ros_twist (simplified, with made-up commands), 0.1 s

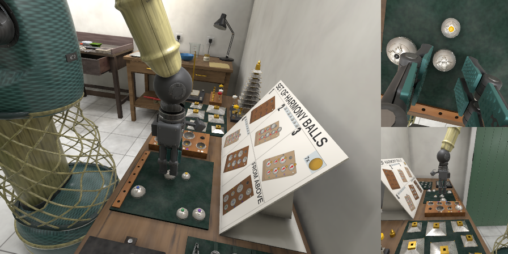R 639 -291 58, 1 0 -100, -6 -100 0, 41. Camera 705 -696 429, -4 86 -52, 99 10 8

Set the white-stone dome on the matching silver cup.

twist: {linear: {x: 0.003, y: 0.003, z: -0.030}, angular: {x: 0.00, y: 0.00, z: 0.00}}
gripper: {position: 0.041}
